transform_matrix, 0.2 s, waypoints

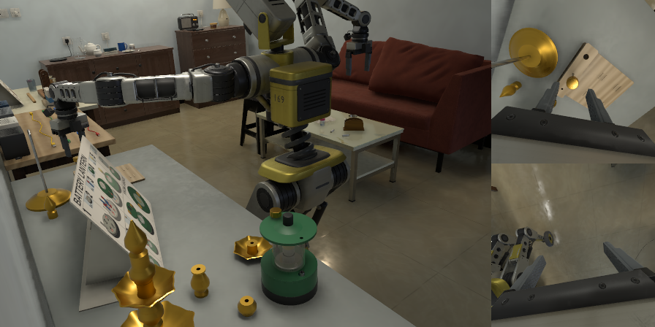R 159 -554 275, 0 0 -100, 0 -100 0, 110. L 452 574 143, 0 0 -100, 32 -95 0, 51. Base. Camera -922 820 614, 75 -52 -41, -59 -80 -6
right matrix: 1.000 0.000 0.002 0.159 0.000 -1.000 -0.001 -0.554 0.002 0.001 -1.000 0.275; gripper: 0.110
left matrix: 0.946 0.324 0.000 0.452 0.324 -0.946 0.004 0.574 0.001 -0.004 -1.000 0.143; gripper: 0.051
base: 0.000 0.000 0.000

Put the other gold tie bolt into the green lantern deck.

left matrix: 0.946 0.324 0.000 0.451 0.324 -0.946 0.004 0.575 0.001 -0.004 -1.000 0.143
